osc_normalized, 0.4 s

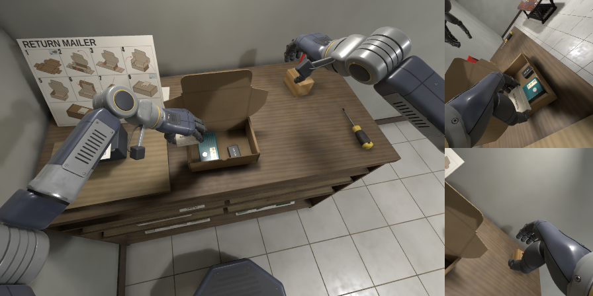R 678 -226 1106, 34 -2 -94, 93 11 34, 52, tips 15 14 124, 21 80 125, 4 81 125, -12 81 122, -28 83 109. L 600 101 950, 17 -3 -98, 3 100 -2, 64, tips 14 -13 124, 21 -94 127, 4 -92 125, -12 -91 121, -28 -92 108. Base. Camera 260 64 1473, 48 -11 -87, -19 -98 2

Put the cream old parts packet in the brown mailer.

[0.001, -0.002, -0.001, 0.000, 0.000, 0.000, -0.08, 0.000, 0.000, 0.000, 0.000, 0.000, 0.000, 0.000, 0.000, 0.000, 0.000, 0.000, 0.000, 0.000, 0.000, 0.000, 0.151, -0.578, -0.022, 0.000, 0.000, 0.000, -0.02, 0.000, 0.000, 0.000, 0.000, 0.000, 0.000, 0.000, 0.000, 0.000, 0.000, 0.000, 0.000, 0.000, 0.000, 0.000, 0.000, 0.000, 0.000]
